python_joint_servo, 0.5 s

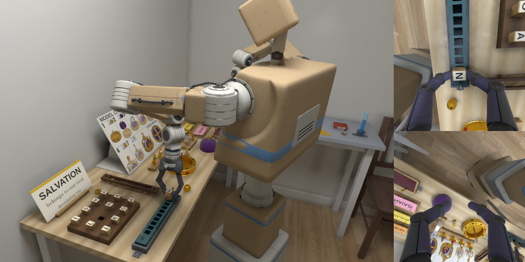R joints 118 41 -122 125 -68 9 30, 323 -281 219, 0 0 -100, -77 63 0, 34, tips 0 -26 146, 0 25 147. L joints 88 22 -121 119 -70 -13 28, 256 237 74, -7 15 -99, 92 38 -1, 19, tips 0 18 145, 0 -18 145. Torso joints 626. Base. Camera -356 808 725, 59 -69 -42, -75 -66 4
right.servo_j([2.054, 0.711, -2.125, 2.188, -1.184, 0.158, 0.523])
right.gripper.move(0.034)
right.move_thumb(0.000, -0.026, 0.146)
right.move_index(0.000, 0.025, 0.147)
left.servo_j([1.529, 0.379, -2.120, 2.073, -1.227, -0.223, 0.490])
left.gripper.move(0.019)
left.move_thumb(0.000, 0.018, 0.145)
left.move_index(0.000, -0.018, 0.145)
torso.move(0.626)
base.move(0.000, 0.000, 0.000)

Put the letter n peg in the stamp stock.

right.servo_j([2.054, 0.711, -2.125, 2.189, -1.184, 0.157, 0.524])
left.servo_j([1.496, 0.378, -2.133, 2.040, -1.209, -0.252, 0.464])
left.gripper.move(0.005)
left.move_thumb(0.000, -0.009, 0.131)
left.move_index(0.000, 0.021, 0.123)
